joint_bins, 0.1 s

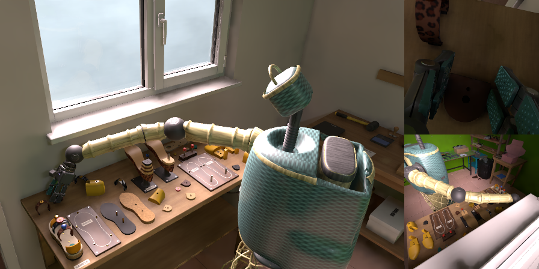R joints 88 3 75 43 110 48 -19, 1049 157 29, 31 43 -85, 81 -59 0, 50. Torso joints 580. Base. Camera 54 1133 1151, 24 -83 -51, -94 -32 7

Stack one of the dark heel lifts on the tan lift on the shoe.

129 128 128 129 128 128 129 90 128 128 128 128
